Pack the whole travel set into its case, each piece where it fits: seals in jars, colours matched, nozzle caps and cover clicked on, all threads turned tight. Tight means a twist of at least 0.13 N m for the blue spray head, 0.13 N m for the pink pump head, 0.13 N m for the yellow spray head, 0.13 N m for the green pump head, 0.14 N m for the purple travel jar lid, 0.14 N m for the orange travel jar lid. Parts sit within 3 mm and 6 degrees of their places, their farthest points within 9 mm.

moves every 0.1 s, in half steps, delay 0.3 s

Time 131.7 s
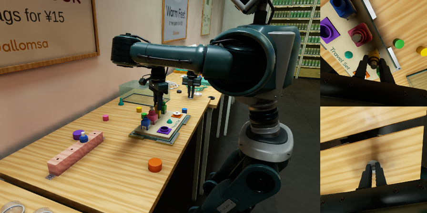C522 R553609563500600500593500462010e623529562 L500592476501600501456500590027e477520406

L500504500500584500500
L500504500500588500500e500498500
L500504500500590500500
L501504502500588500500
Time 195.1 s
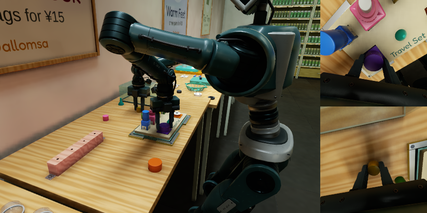C522 R476609508500600499593499462028e544537531 L507600441501600501597499522045e476506384

L502500499500544500500
hold
hold
R502480499 L501500502500504500510
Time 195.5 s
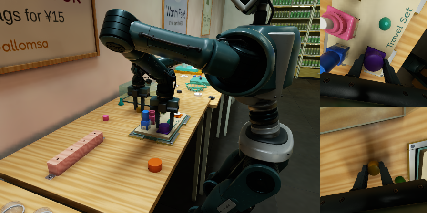C522 R476609508500600499593499462028e544537531 L507600441501600501597499474045e477505385

R506456494 L501498502
R518434479 L500482500500492500500
R533430459 L498462496500478500500
R541432446 L491448487500466500500
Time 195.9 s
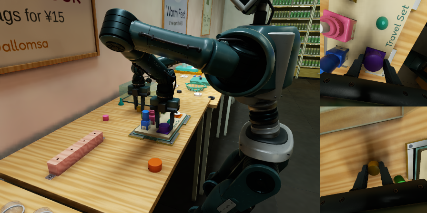C522 R476606508500600499593499462028e545536531 L508600442501600501595499470053e477505385

R548436437501500497500 L480442472498456501500
R550438434 L470448453498450501500e515494414
R550438434 L460458440498450501500e519506396
R549440435 L460468440498454501500e522514403
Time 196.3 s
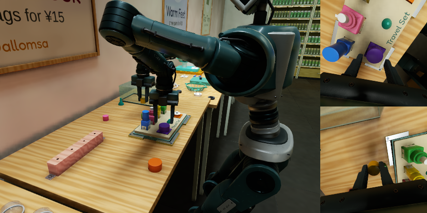C522 R483591499500600500592500462028e547528536 L506591439501600501599499489054e478501380

R548446437501500497500 L468474449498460501500e522524420
R540474448 L475480463498470501500e518522440
R529504461 L484488475498480501500e513510466
R516522480499500498500 L491494487
